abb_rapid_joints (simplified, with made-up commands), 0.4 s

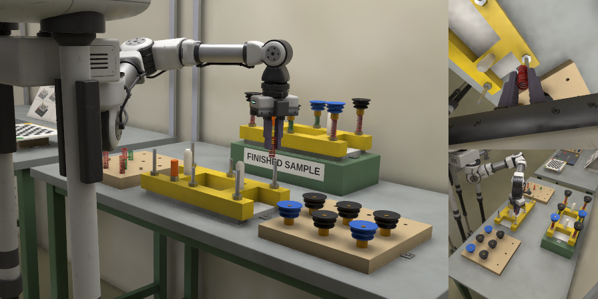R joints -42 109 82 108 70 92 45, 682 -119 134, 0 0 -100, 92 -39 0, 16. Torso joints 617. Base. Camera -397 -976 407, 71 67 -21, 69 -72 2
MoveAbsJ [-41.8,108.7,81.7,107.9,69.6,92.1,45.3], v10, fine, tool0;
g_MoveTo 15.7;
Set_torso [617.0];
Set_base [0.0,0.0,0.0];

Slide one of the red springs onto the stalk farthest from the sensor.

MoveAbsJ [-40.3,108.7,82.1,107.1,69.8,91.7,44.7], v30, fine, tool0;
g_MoveTo 0.1;
Set_base [0.1,0.0,0.0];
